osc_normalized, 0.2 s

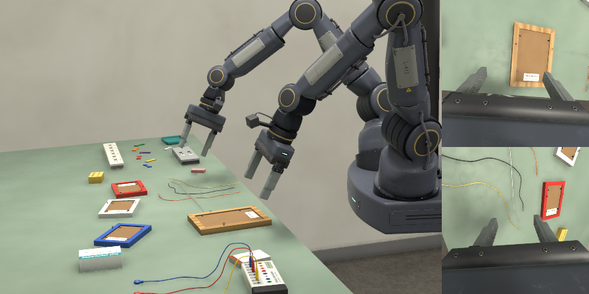R 611 -218 109, 41 20 -89, 84 29 46, 65. L 430 224 114, 45 -5 -89, 30 -93 21, 102. Camera 447 1918 582, 4 -98 -22, -100 -3 -5

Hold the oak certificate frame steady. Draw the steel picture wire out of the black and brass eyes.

[-0.025, 0.001, 0.029, -0.001, -0.003, 0.000, -0.78, -0.026, 0.000, 0.025, 0.002, -0.001, 0.006, -1.00]
